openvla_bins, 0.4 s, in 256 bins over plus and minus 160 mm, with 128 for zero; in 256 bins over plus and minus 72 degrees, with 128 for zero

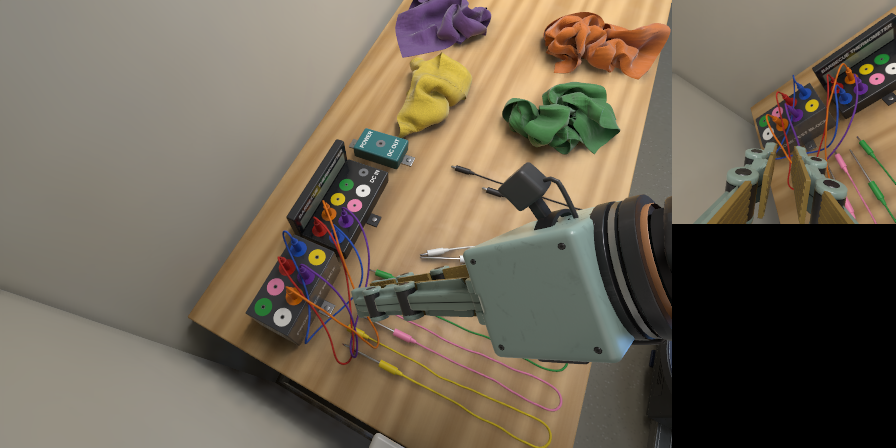R 51 86 427, -58 23 78, 76 -19 62, 20. Base. Camera 615, -14 -48 -87

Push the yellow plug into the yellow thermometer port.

160 164 138 177 111 107 29 128 128 128
